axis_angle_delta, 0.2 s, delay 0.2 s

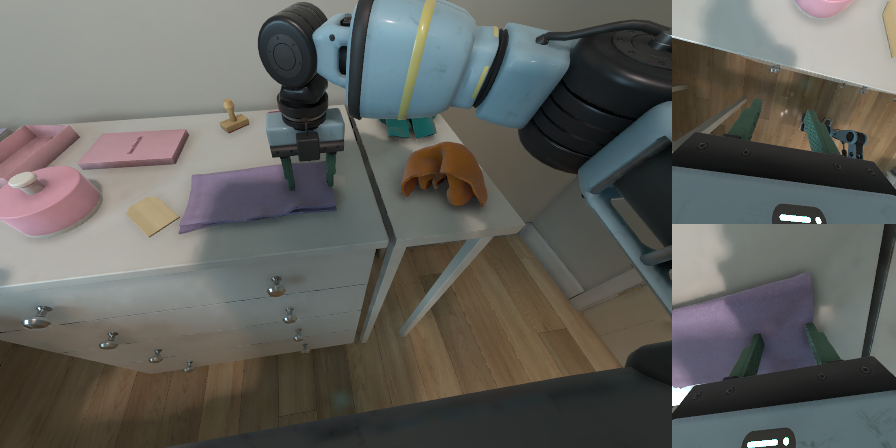R 577 -12 840, 0 1 -100, 3 -100 -1, 60. L 377 442 919, 17 2 -98, 0 -100 -1, 60. Base. Head -8 52. Camera 234 -10 1147, 61 -9 -79, -14 -99 0

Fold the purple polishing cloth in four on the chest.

right position: 0.0 0.1 -0.5; gripper: 6.0
left position: 0.0 0.0 0.0
base: 0.0 0.0 0.0
